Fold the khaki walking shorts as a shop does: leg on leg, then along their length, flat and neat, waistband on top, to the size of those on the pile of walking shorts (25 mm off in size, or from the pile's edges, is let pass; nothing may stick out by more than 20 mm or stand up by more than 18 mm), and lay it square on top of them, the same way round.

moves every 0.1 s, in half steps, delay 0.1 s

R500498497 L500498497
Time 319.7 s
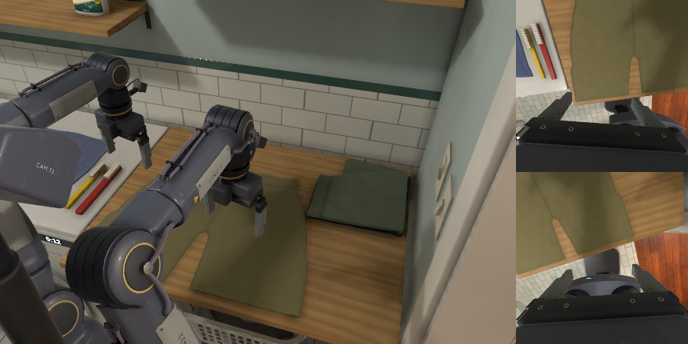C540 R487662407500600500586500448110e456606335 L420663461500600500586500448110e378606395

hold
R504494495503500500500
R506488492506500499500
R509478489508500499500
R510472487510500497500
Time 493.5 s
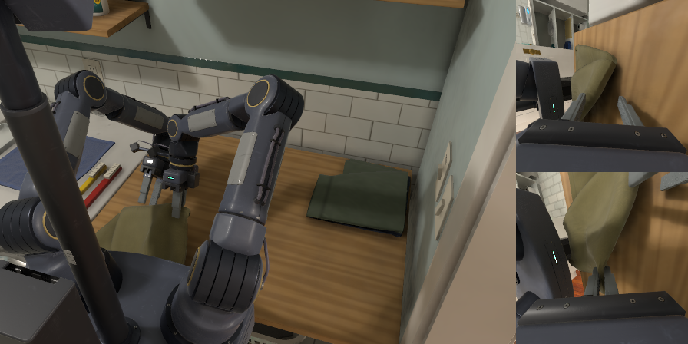C540 R446703453486590459528543586008e507610436 L418719479476564427520577561060e394628479

hold
hold
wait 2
L496500499497502495500
L492502501494504488500
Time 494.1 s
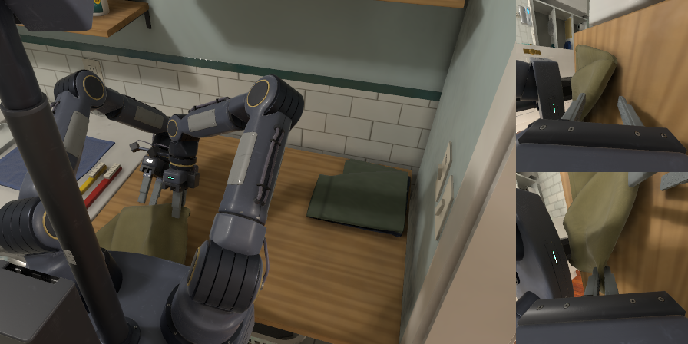C540 R446703453486590459528543586008e507610436 L418718479476564427521577561060e394627479

L489504501491506480500
L486504502488508473500
L484504500488508470500
L483504499488510470500
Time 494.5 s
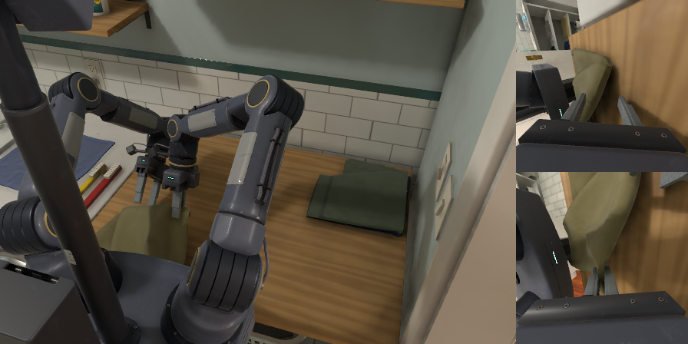C540 R446703453486590459528543586008e507610436 L416719480481563424533577555060e389630480

L484504498488510473500
L482504496488508473500
L486504489492506478500
L489502478494504485500e474508500
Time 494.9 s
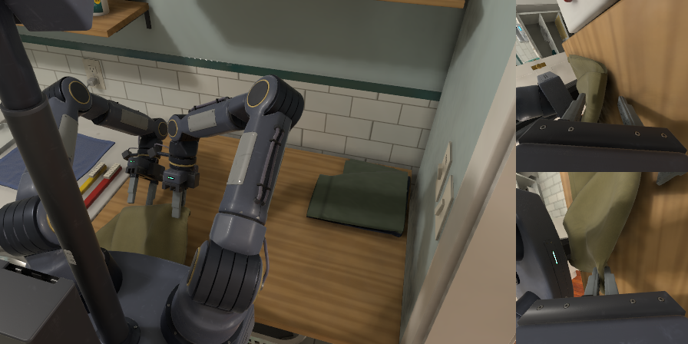C540 R446703453486590459528543586008e507610436 L412720480488559420551572546060e383633481

L492500468e478498498
L494500462
L493498464
L495498468
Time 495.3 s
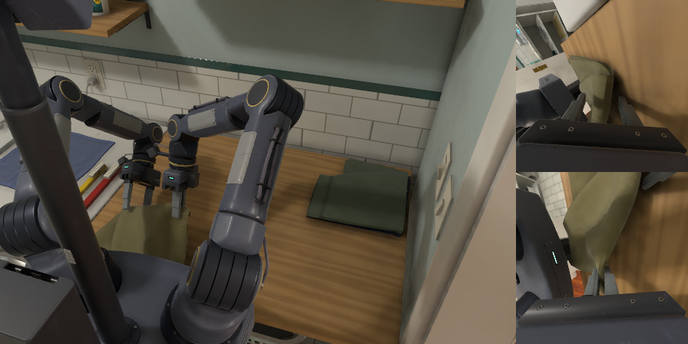C540 R446703453486590459528543586008e507609436 L410721474491558419557570543060e378632480

L497494478
L498492486
L498490493
L498492496
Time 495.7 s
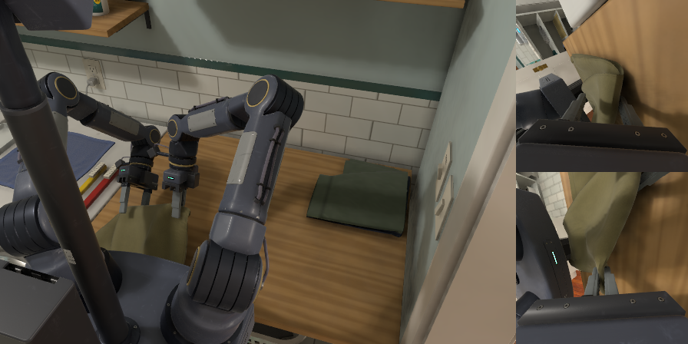C540 R446703453486590459528543586008e507610436 L409720470491558419557570543060e377629479

L500494497
hold
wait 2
L502502497
L504506495500502500500
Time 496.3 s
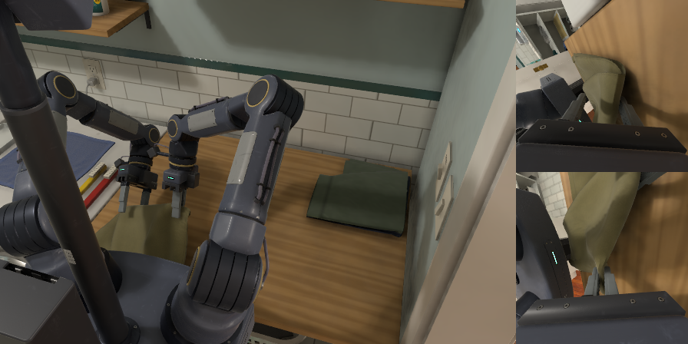C540 R446703453486590459528543586008e507610436 L409719470491558419557570543060e376628479

L502508491
L499506489
L497502488
L497496488500500500495
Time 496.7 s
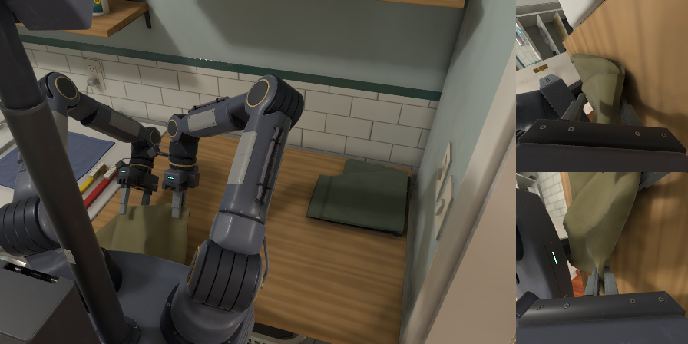C540 R446703453486590459528543586008e507610436 L409721469490558419557570543060e377629479

L496490489
L495486491500500500492
L492482494
L494480495500500500495
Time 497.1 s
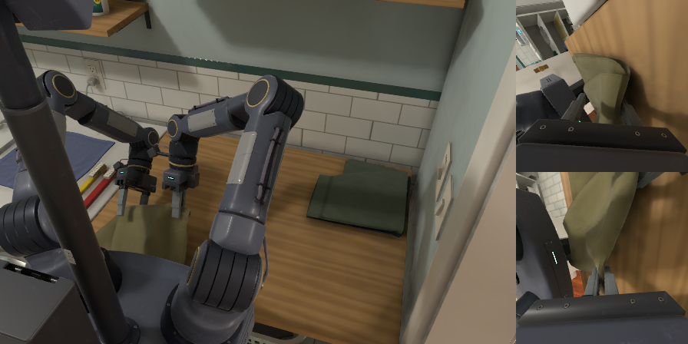C540 R446703453486590459528543586008e507610436 L408720467490558419557570543056e376627478

L494480498
L496484499
L497488498
L498492496
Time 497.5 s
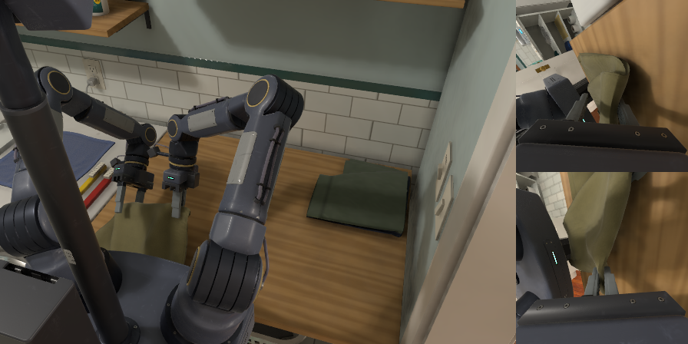C540 R446703453486590459528543586008e507610436 L407716467490558419557570543051e375624477

L500494497
hold
hold
hold
L501498498500500500491
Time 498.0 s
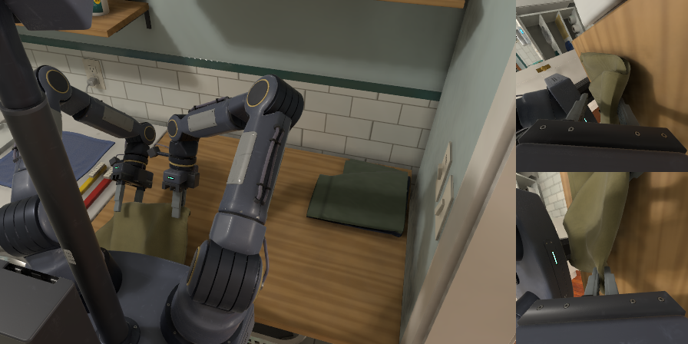C540 R446703453486590459528543586008e507610436 L406715467490558419557570543051e374624476

hold
hold
hold
L501500498502500501491
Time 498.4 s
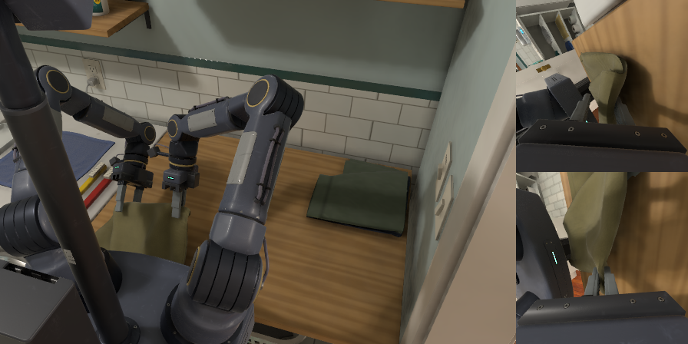C540 R446703453486590459528543586008e507610436 L406715467490557419557570543042e374624476

L503504500
L506506502500500500492
L506506502
L506506502500500500490
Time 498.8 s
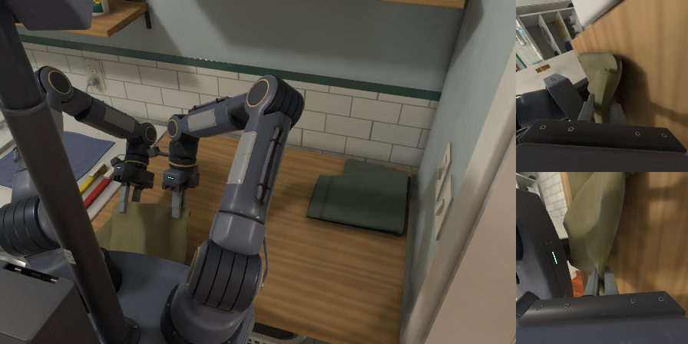C540 R446703453486590459528543586008e507610436 L407716467490558419557570543025e375624477

L506506502500500500490
L508506503500500500492
L509504502
L507504501
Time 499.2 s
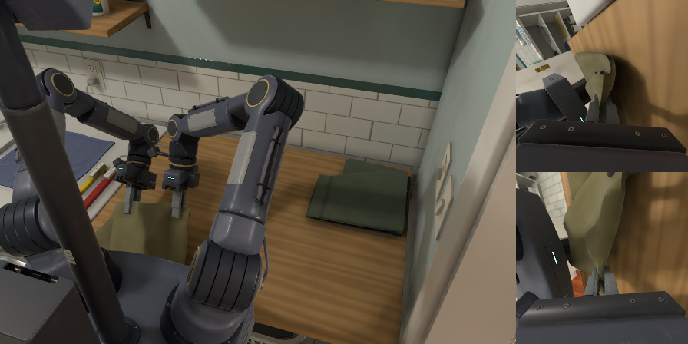C540 R446703453486590459528543586008e507610436 L408717468490557419557570543009e376626478

L506506502
L504504501
hold
hold
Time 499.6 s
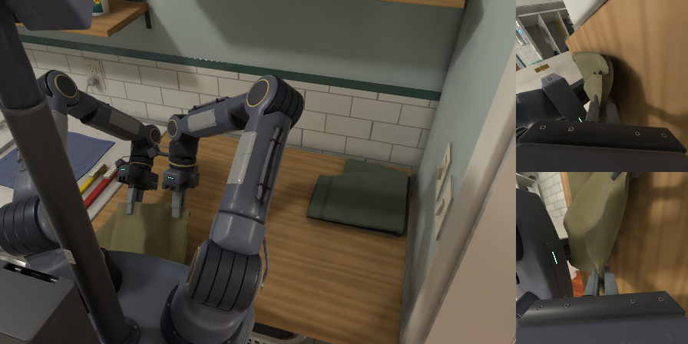C540 R446703453486590459528543586008e507610436 L409719469490557419557570542009e377628478

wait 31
L501498498503500500500
L500494497506498502500
L497488498512496504500e487478490
R500496497503502500500 L492482497519492508500
